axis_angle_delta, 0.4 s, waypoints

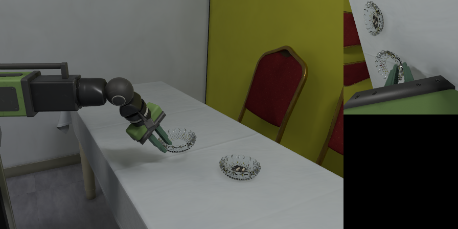R 219 711 821, -19 57 -80, 24 -76 -60, 17. Camera 1003 364 1246, -85 40 -35, 43 90 0

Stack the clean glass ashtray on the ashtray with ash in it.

position: 8.4 8.7 0.2; rotation: 0.02 0.01 -1.00 23.5; gripper: 0.0
